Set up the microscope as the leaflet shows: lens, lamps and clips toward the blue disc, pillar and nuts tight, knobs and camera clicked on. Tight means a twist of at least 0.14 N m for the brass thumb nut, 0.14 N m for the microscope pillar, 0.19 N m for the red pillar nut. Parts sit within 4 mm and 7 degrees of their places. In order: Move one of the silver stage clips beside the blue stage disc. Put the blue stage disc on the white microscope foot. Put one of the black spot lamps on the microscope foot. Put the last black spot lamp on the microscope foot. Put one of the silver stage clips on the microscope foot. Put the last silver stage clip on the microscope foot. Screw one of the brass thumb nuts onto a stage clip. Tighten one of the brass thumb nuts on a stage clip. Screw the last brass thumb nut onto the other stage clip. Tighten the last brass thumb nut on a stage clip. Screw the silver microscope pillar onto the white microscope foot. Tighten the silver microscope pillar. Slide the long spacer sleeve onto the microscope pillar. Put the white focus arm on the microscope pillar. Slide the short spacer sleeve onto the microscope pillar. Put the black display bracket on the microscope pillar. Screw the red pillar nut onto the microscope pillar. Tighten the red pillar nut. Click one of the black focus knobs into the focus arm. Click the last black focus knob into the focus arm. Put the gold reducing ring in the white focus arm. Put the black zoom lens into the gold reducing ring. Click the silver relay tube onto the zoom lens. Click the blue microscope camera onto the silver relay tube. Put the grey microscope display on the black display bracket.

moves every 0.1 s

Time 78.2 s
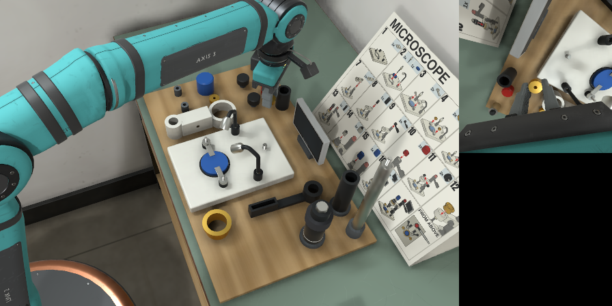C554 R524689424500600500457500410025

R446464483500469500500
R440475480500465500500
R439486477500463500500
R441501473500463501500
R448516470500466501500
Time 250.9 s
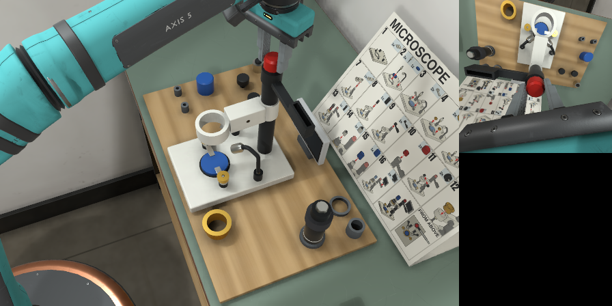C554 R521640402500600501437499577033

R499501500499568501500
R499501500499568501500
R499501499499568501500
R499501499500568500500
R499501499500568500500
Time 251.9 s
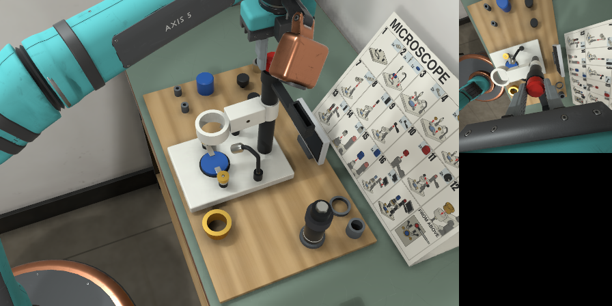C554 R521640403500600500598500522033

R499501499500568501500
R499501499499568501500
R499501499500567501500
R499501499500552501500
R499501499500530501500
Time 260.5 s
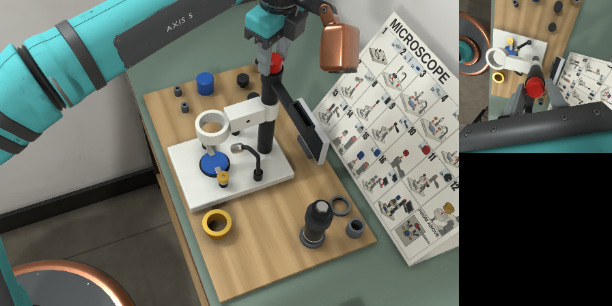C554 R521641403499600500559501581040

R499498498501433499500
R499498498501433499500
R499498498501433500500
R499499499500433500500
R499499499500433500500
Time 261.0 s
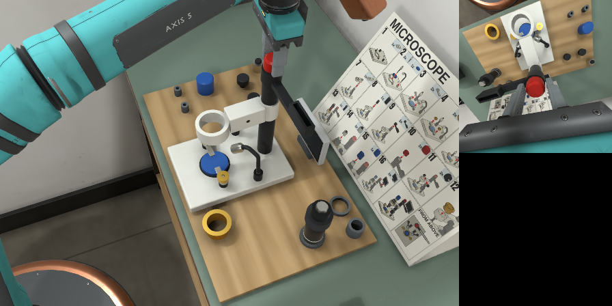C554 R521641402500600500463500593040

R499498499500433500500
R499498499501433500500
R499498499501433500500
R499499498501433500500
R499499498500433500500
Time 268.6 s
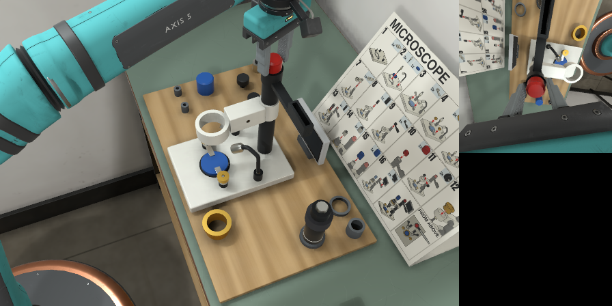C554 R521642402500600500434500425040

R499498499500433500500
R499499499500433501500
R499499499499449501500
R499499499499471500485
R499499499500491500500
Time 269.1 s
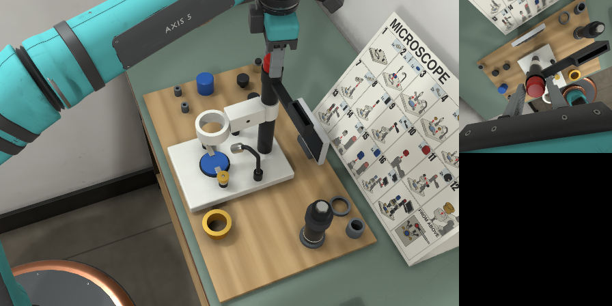C554 R521642403500600500513500401033

R499499499500502500500
R499499499500520500500
R499499499500541500500
R499499499500558500490
R499499499500565500500
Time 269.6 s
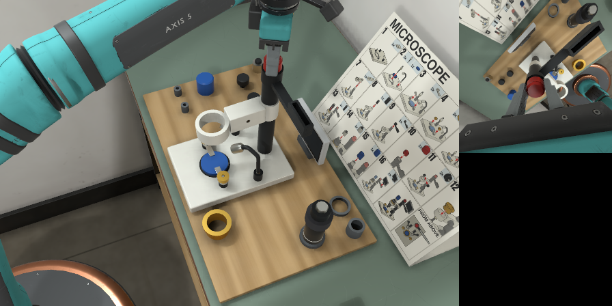C554 R521642403500600500475500403033

R499499499500567500500
R499499499500567500500
R499499499500567500500
R499499499500567500500
R499499499500568500500
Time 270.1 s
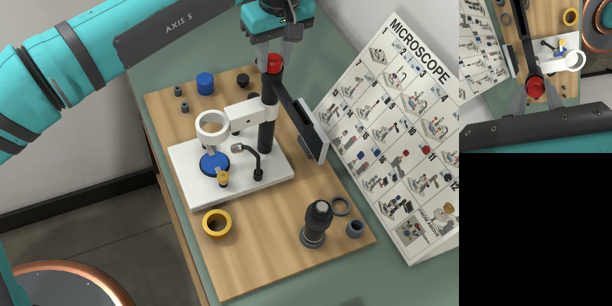C554 R521642402500600500405500470033

R499499499500568500500
R499499499500568500500
R499499499500567500500
R499499499500567500500
R499499499500567500500
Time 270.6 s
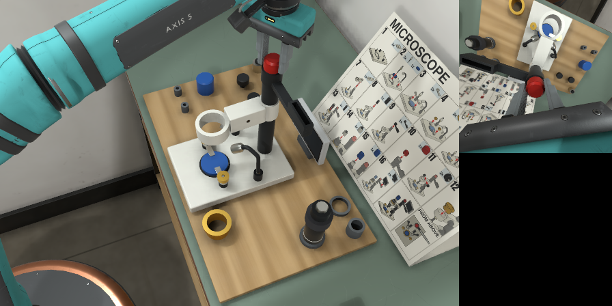C554 R521642402500600500425500566033

R499499499500567500500
R499499499500567499500
R499499499500568499500
R499499499500568500500
R499499499500568500500
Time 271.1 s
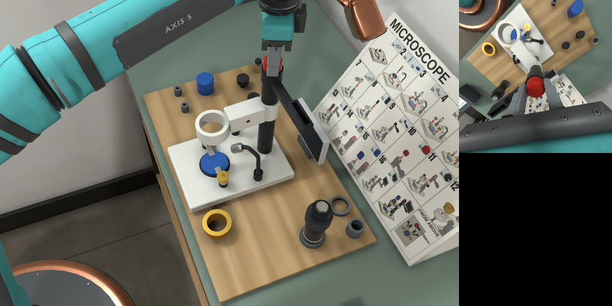C554 R521642402500600500507500600033

R499499499500567500500
R499499499500567500500
R499499499500567500500
R499499499500567500500
R499499499500567500500
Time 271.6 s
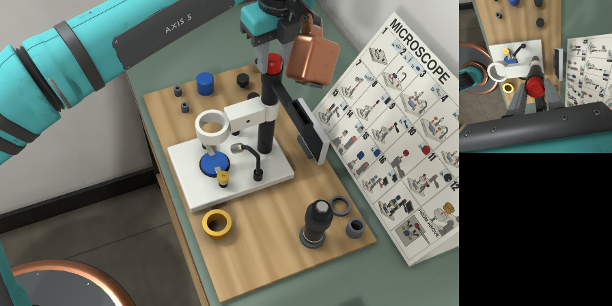C554 R521642402500600500593500537033

R499499499500568500500
R499499499500568500500
R499499499500568500500
R499499499500557500500
R499499499500536500500
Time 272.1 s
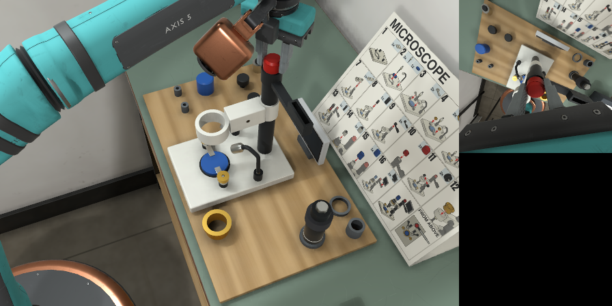C554 R521642403500600500586500449033

hold
hold
hold
hold
R499498499500497500510
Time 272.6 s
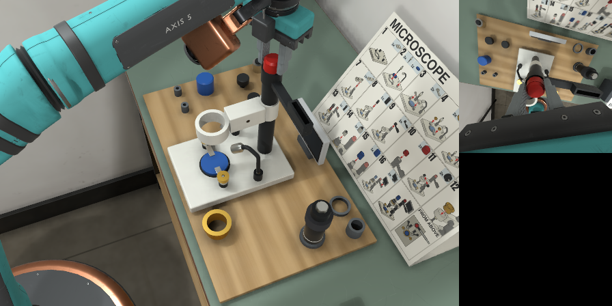C554 R521642403500600500573500432033

R499498499500491500508
R499498499500472500500
R499499498500453500500
R499499498500439500500
R499499498500434500500
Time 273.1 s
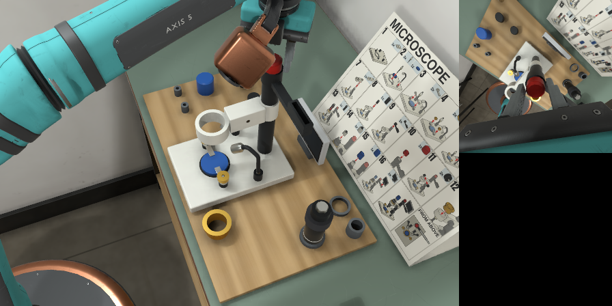C554 R521642402500600500598500482041

R499498499500433499500
R499498499500433499500
R499498499500433499500
R499499499500433499500
R499499499500433500500
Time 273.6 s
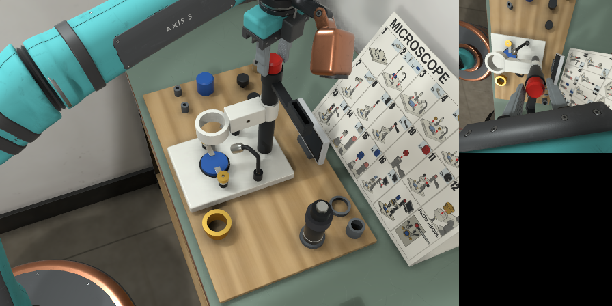C554 R521642403500600500567500574041

R499498499500433500500
R499498499500433500500
R499498498501433499500
R499499498501433499500
R499498498501433500500
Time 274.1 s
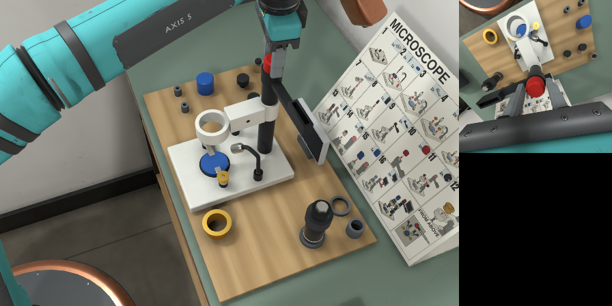C554 R521642402500600500472500596041

R499499499500433500500
R499499499500433500500
R499499499500433500500
R499498498501433500500
R499498499501432500500
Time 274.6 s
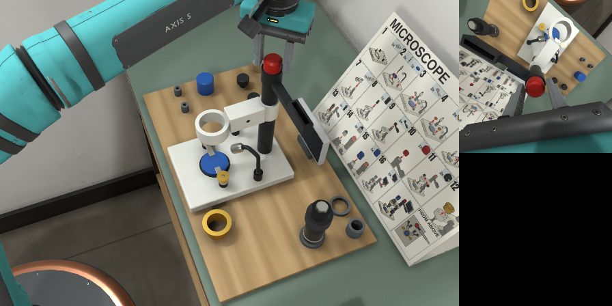C554 R521642403500600500404500527041

R499499499500433500500
R499499499500433500500
R499499499500433501500
R499498498500433501500
R499498498500433501500
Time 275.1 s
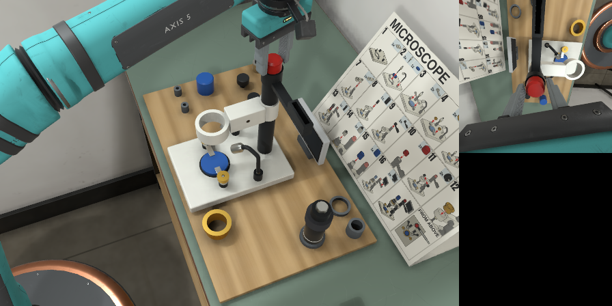C554 R520642403500600500420500440041

R499499499500433500500
R499499499500433500500
R499499499500433500500
R499499499499449500500
R500499499499471500485
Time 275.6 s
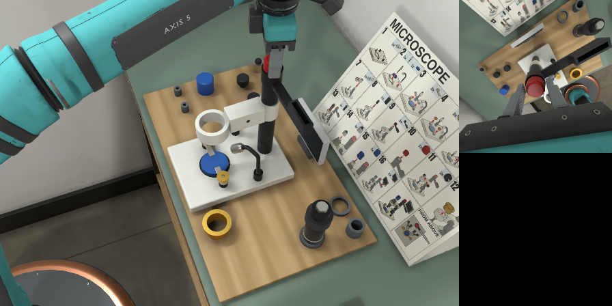C554 R520642402500600500510500401041

R499499499499491500500
R499498499500502500500
R499499499500520500500
R499499499500541500500
R499499499500557500500
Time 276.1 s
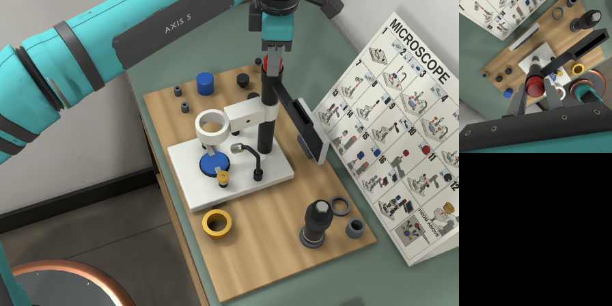C554 R521642403500600500485500401032

R499499499500564500490
R499499499500566500500
R499499499501566500500
R499499499501567500500
R499499499501567500500
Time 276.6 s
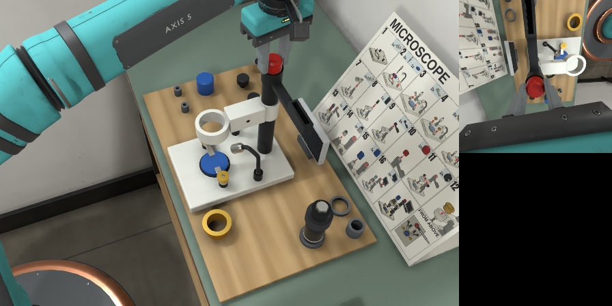C554 R521642403500600500409500459032

R499499499501567500500
R499499499501566500500
R499499499501566500500
R499499499500566500500
R499498499500567500500
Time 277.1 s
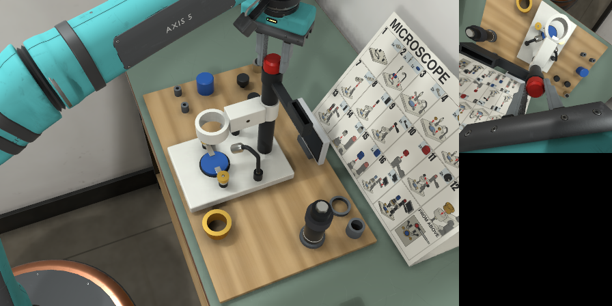C554 R521642403500600500416500555032

R499498499500567500500
R499498499500567499500
R499498499500567499500
R499498499500567499500
R499498499500567499500
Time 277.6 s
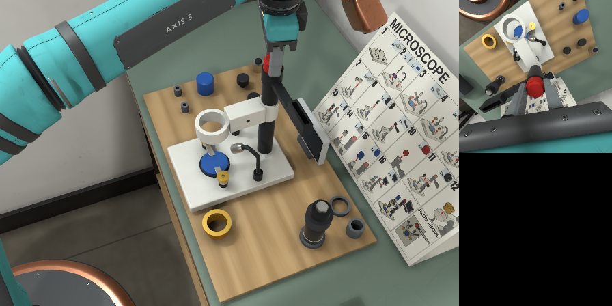C554 R521642403500600500502500600032

R499498499500567500500
R499498499500567500500
R499498499500567500500
R499498499500567500500
R499498499500567500500
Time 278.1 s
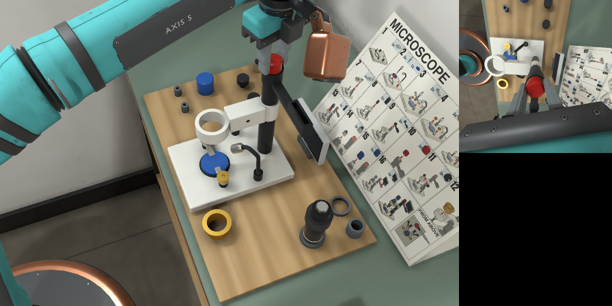C554 R521642403500600500579500561032

R499498499500568500500
R499498499500568500500
R499498499500568500500
R499499498500560500490
R499499498500539500490
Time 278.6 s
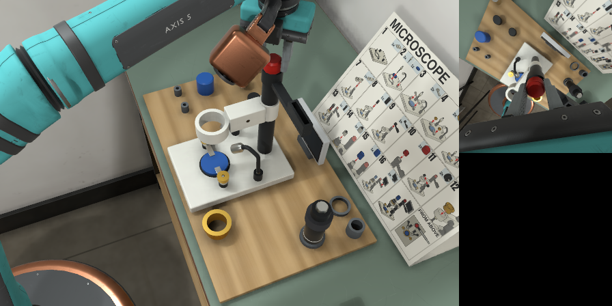C554 R521642403500600500592500461032

R499499498500518500490
R499499499
hold
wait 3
R499499499500501500512
hold
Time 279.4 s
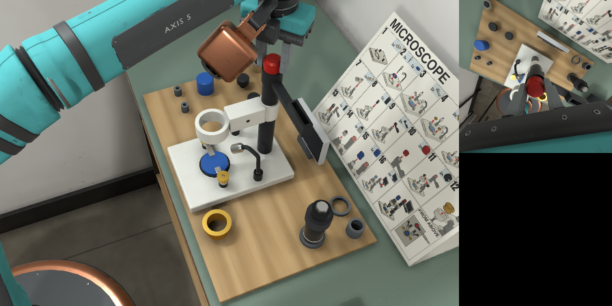C554 R521642402500600500589499454043

hold
hold
R499494499500500500512
R499483499500499500500
R498473502498494501500
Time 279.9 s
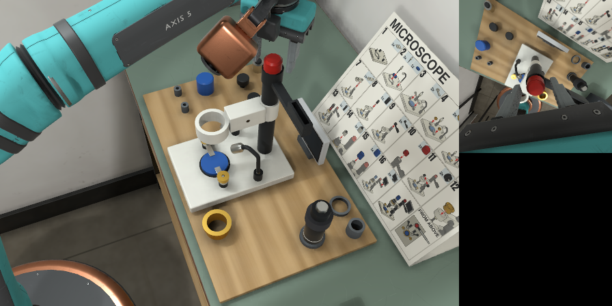C554 R521640403500600499589499454055

R495468508494482503500
R492478519490471504500
R489502530487464503500
R487524539486462502500
R486538543485462501500
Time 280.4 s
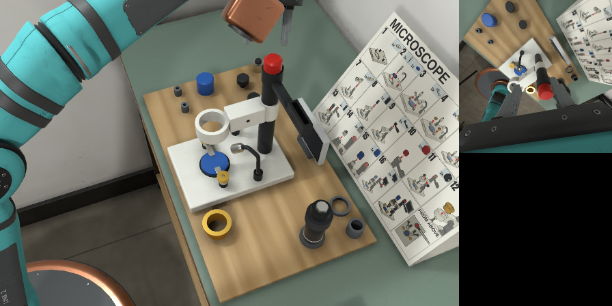C554 R517638414500599483600499497055

R487542544486462499500
R489544543486462497500
R490545541487463496500
R491548538488464494500
R493553534489465493500
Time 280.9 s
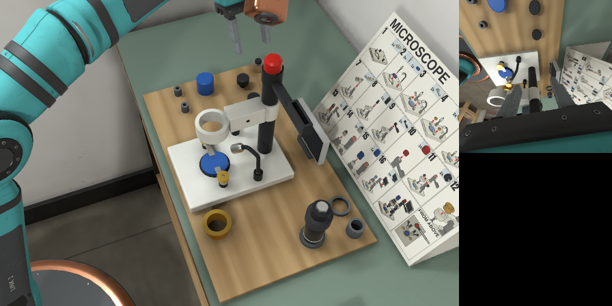C554 R513658432519593468586500551055

R495557528490467492500
R497560521492469492500
R499562514494472492500
R500562508495475493500
R501560504496478493500
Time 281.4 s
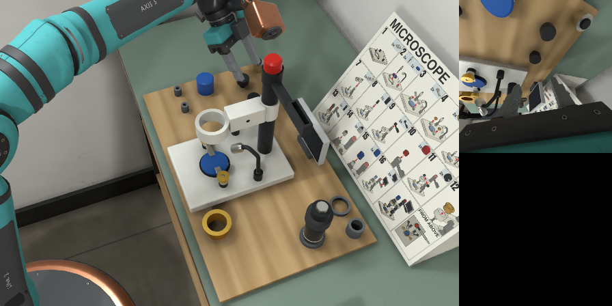C554 R512682440541586470559501581055

R502553501497481494500
R501540500499486495500
R500525499500491496500
R499512499500495498500
hold
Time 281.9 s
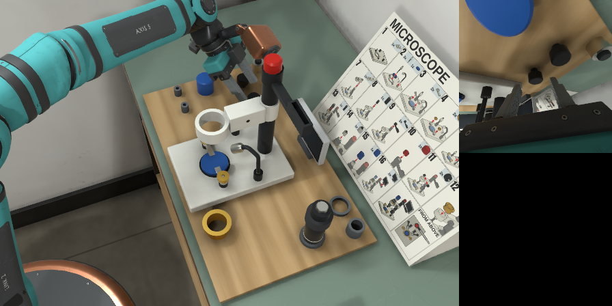C554 R513699441553582476541500591055

hold
hold
R505506497501500500488
R509512495
R512516494
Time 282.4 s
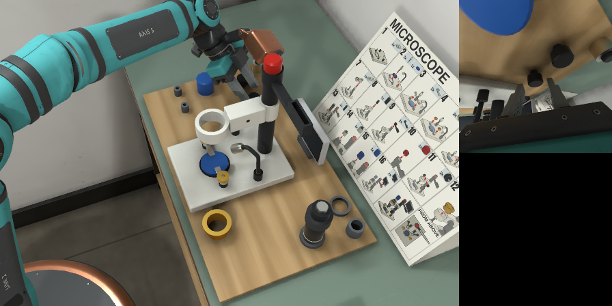C554 R515702440552582477540500591043

R510514495
R506509496
R502504497500500500460
R500500498500500500460
R499499499500500500490
R500499499500500500490
R500497499500500500490
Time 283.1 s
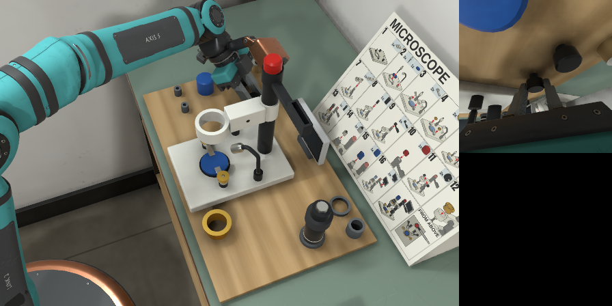C554 R517706439552582477540500591031

R500486499498499499500
R499473498495496498500
R499460494486489496500
R498456490476482495500
R496458484468477495500
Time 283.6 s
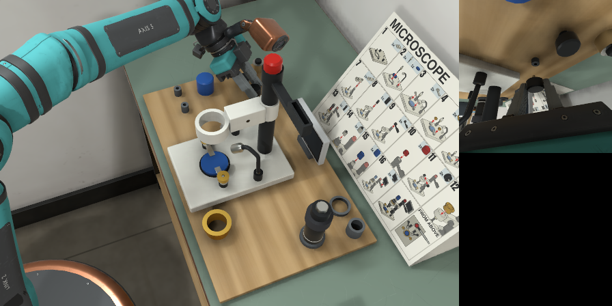C554 R517695438558577472530512595031

R494464479464477495500
R491469474462478496500
R490473471461480497500
R488477470459482498500
R487478469459484499500
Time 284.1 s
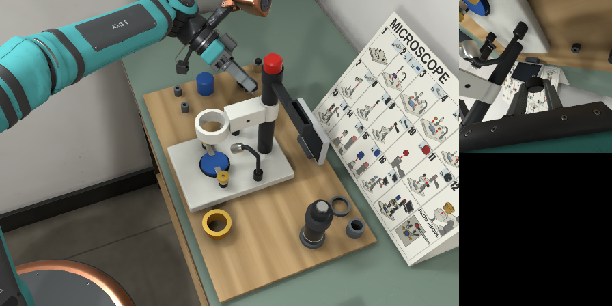C554 R514682427574552457502562578031

R487479468458487501500
R486479468458489502500
R486479468457491502500
R486479470457493502500
R488482473462496502500
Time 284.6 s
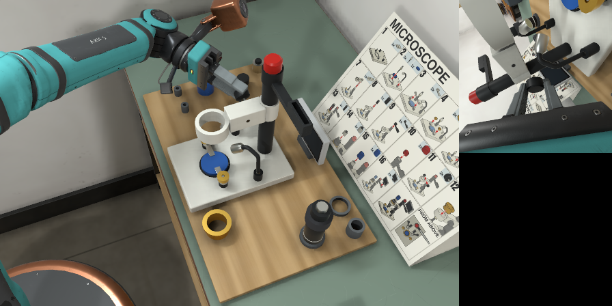C554 R508674414582522446490596524031

R490485479469499502500
R493490486481500502500
hold
R498497497
hold
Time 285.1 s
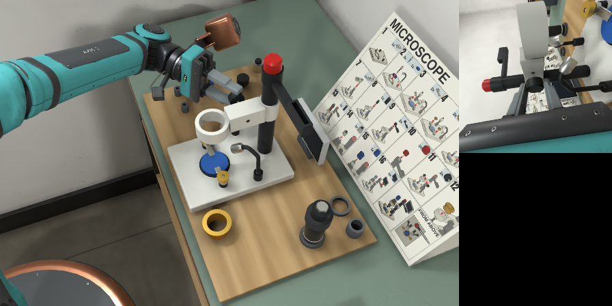C554 R506670408582508443488599496031

hold
R500499498
R500499497
R501499495
R501498495
R501498494
